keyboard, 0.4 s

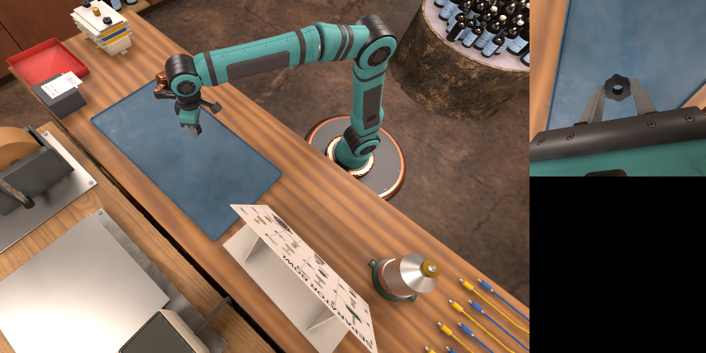R -168 770 575, 0 100 0, -5 0 -100, 41. Base. Camera 874, 7 88 46, 100 -8 0

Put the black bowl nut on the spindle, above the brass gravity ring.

> d77 r20 s56 q14 x10
